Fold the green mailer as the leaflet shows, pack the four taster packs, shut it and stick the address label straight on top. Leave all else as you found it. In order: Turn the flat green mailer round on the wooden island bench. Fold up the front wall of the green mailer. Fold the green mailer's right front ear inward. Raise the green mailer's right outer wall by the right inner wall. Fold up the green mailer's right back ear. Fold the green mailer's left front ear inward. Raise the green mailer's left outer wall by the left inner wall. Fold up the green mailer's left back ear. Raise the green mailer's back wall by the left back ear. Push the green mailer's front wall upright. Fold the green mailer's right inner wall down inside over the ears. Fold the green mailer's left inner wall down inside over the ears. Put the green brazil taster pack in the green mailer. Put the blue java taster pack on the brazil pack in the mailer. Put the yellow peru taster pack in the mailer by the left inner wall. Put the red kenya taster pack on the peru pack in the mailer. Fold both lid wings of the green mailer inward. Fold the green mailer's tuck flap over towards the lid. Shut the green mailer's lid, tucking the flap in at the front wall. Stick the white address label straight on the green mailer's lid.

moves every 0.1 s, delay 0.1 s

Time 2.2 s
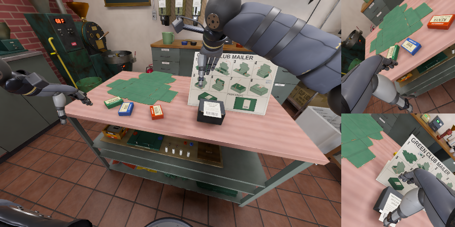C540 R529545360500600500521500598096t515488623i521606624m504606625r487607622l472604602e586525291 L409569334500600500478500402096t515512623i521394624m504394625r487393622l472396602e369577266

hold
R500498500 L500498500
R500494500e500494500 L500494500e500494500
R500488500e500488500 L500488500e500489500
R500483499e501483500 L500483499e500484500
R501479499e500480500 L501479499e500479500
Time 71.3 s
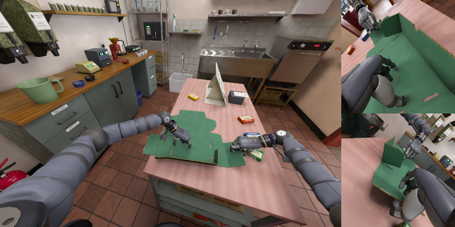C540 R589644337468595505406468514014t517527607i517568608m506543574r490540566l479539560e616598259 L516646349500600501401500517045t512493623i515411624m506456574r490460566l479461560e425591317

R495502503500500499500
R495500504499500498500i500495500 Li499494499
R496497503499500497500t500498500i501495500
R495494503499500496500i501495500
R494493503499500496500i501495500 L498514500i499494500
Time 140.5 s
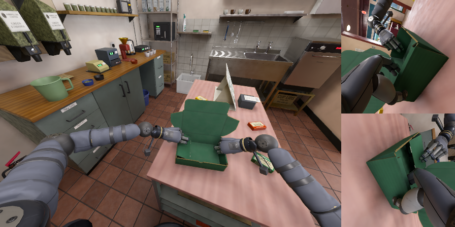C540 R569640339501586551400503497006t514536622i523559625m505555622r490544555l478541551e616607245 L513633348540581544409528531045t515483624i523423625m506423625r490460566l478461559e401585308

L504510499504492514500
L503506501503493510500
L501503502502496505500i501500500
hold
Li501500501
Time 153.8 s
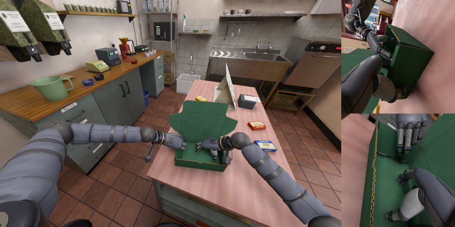C540 R547645335499600502418499557079t515499624i523594625m506594625r490540566l479539559e608610256 L510639345530582549406515531028t515473623i524429625m506432624r490459562l479461557e402576312

L499521502499500505500t502489498i500505499m500504499r500499498l500499498
L498522503499499505500t502489497r500500498l500499498
Rt501499501 L498522502498499504500t502488497i500504499m500502499r500500498l500499498
Lt502491499i499502500m500501500r500500499l501499498
Rm500511501 L498521502498500501500t502495500i500499500m500498501r500501499l500499498
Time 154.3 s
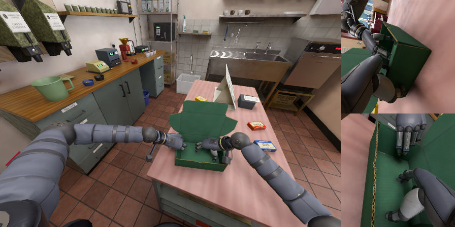C539 R547645335500600501418499558080t515500624i523594625m505596625r490540566l479539559e608610256 L510641346524583550405509531021t513470622i523433624m506437623r489456558l478459553e403578313

Rm500509501 Lt502498501i500498501m500496502r500501499l500499498
Lt502500500i500497500m500496501r500502500l500500499
Rt500506501i500497501m500497501r500501499 L497518501t502495499i500499500m500499500r501503501l501501501
Rt500513501i500494501m500492501r500500497l500501498 L495511498t503481494i499507498m500507497l501501502
Rt500521500i500491500m500488500l501500497 L495504496t503478494i499509498m500508497r501502502
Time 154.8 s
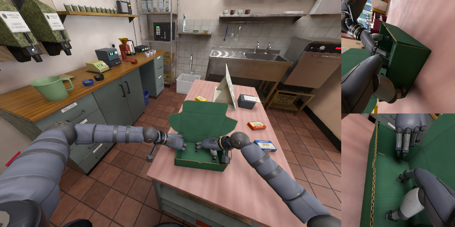C540 R547645335500600501418499558081t516500625i523593626m506598625r490540566l479539559e607610257 L510641346523583550405508531026t514473623i523431625m506433624r489456557l478459552e404578313

Rt500525499i499489500m500487500r500500497l501501497 L496500497t504478494i499510498m500507498
Rt500523499r500500497l501501497 L497497498t504477492i500508498m500506498
Rt500512500i499496500m500494500r500500497 L498496499t504477492i499511498m500508498
Rt501500500i500499500m500501500r500500497l500500498 L499496500t503476491i499512497m499509497
Rt501493500i500501500m500504500r500500497l500500498 L499497502t503475490i499512496m499510496
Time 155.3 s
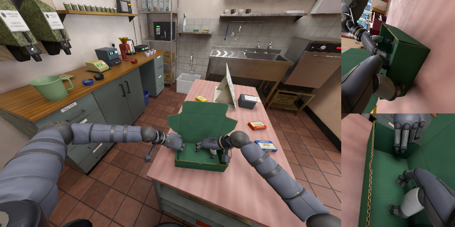C540 R547645335501600500418501557055t515516625i523588626m506585625r490540561l479540555e607610256 L508640344523584549405508530013t515466623i523437624m506440623r490457559l479460553e402577311

Rt500491501i500502501m500505501l500500498 L499497502t502473489i499512496m499510496
Rt500489501i500503501m500505501r500501499l500501499 L499497502t502472488i498512496m500511496r500500499l500499499
Rt500488500i500504500r499502500l500501500 L499499502t502472487i498513496m500511495
Rt500487500i500505499m500504500r499501501l500500502 L499501502t502471486i498513496m499512495
Rr500500502 L500504501t502470485i498512496m499512495r500501499
